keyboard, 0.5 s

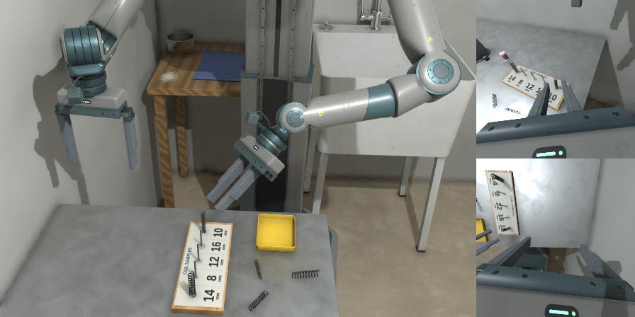R -296 608 923, 0 100 0, -98 0 19, 128. L -48 724 921, -67 64 -37, -49 0 87, 31. Camera 816, 0 55 84, 100 0 0

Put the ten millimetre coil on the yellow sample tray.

L> a22 f26 s13 x4
